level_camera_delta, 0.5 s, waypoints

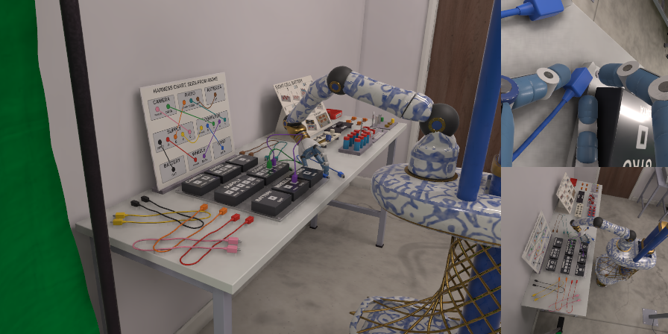R 276 551 1458, 42 58 -70, -59 -41 -69, 26, tips 0 -22 147, 19 11 146, -14 12 146. Base. Camera 1375, 0 34 94, 100 0 0

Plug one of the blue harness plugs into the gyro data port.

R499506499500500499485t500507500i492496500m503495501 B500500500
